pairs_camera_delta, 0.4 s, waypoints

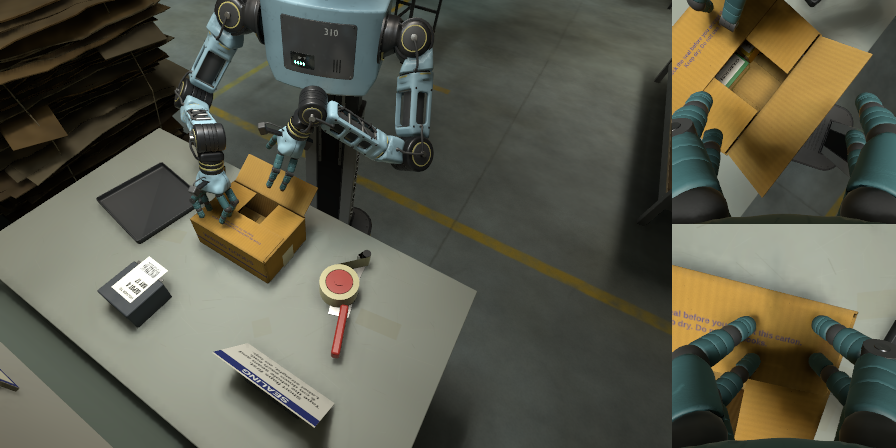R -332 -30 991, -13 80 58, -95 -27 16, 44, tips 19 -30 131, 19 30 131, -19 31 131, -19 -30 131. L -160 -158 966, -49 48 72, -10 -86 51, 112, tips 19 66 131, 19 -66 131, -19 -65 131, -19 66 131. Base. Camera 914, 4 -61 -79

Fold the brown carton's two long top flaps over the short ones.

R: position x=+0 y=+3 z=+4 rotation rx=+0.1 ry=-0.3 rz=+0.3 thumb thumb_x=+0 thumb_y=+0 thumb_z=+1 index index_x=+0 index_y=+0 index_z=+0 middle middle_x=+0 middle_y=+0 middle_z=+0 ring ring_x=+0 ring_y=-5 ring_z=+1 | L: position x=+33 y=+9 z=+38 rotation rx=-1.1 ry=+5.3 rz=+28.8 middle middle_x=+0 middle_y=+0 middle_z=+0 ring ring_x=+0 ring_y=+0 ring_z=+0
